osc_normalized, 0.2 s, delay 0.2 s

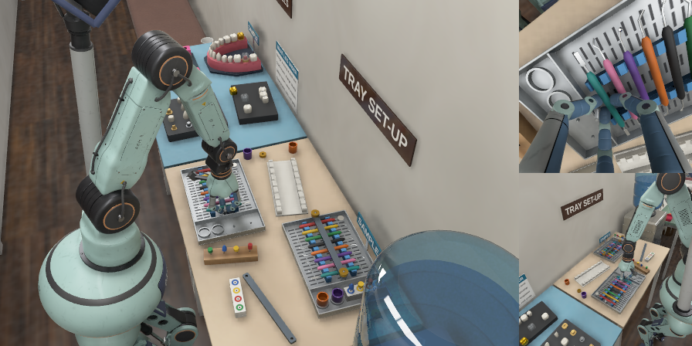R 257 172 30, -1 7 -100, 79 61 4, 12, tips 0 -13 146, 14 8 147, -11 5 146. Base. Camera 212 -934 1168, 10 73 -67, 99 -16 -2

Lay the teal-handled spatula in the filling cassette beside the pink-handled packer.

[0.000, 0.000, 0.000, 0.000, 0.000, 0.000, 0.53, 0.000, -0.023, -0.007, 0.007, 0.004, -0.003, -0.013, 0.009, -0.006, 0.000, 0.000, 0.000]
